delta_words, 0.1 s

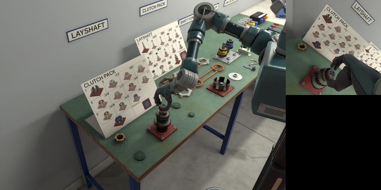R 89 759 874, 0 100 -1, -72 1 70, 36, tips 15 21 125, 24 72 125, 6 73 125, -10 40 66, -22 39 59. Base. Camera 930, -1 62 78, 100 1 0

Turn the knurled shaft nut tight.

R left 1 up 1 near 1 ccw 28 close 1t500500500i500501501m500500500r500500499l500500500 B500500500
